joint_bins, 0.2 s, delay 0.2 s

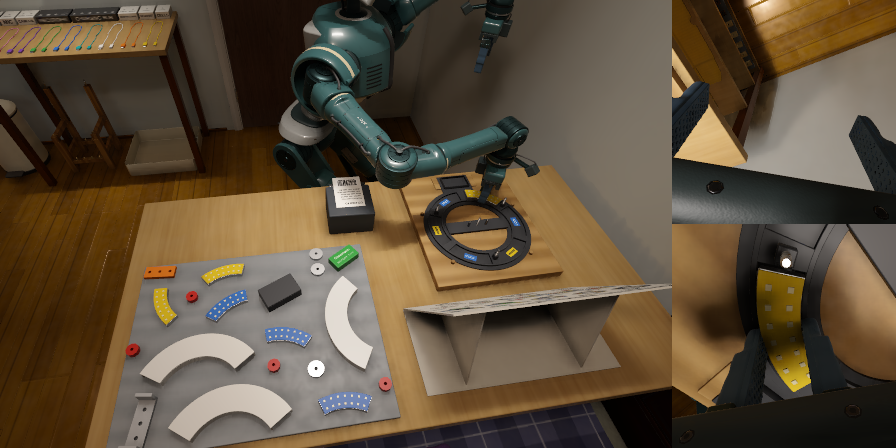R joints 79 33 -78 84 -100 95 45, 525 -164 44, 0 0 -100, 8 -100 0, 29. L joints 125 40 -97 107 -60 98 -113, 389 150 265, 0 0 -100, 0 100 0, 110. Torso joints 267. Base. Camera 481 -1032 792, -28 59 -76, 90 44 1

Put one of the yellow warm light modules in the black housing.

128 128 128 128 128 128 128 115 128 128 128 128 128 128 128 255 128 128 128 128
